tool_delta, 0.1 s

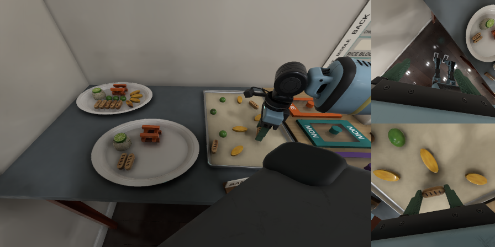R 272 388 343, 0 100 1, 40 -1 92, 55. L -352 113 1, 1 100 0, 85 0 53, 110. Base. Head -32 45. Camera 423, 0 71 70, 100 0 0

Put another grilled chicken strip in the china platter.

R515489470501500497499 L500500500 B500500500 E501500
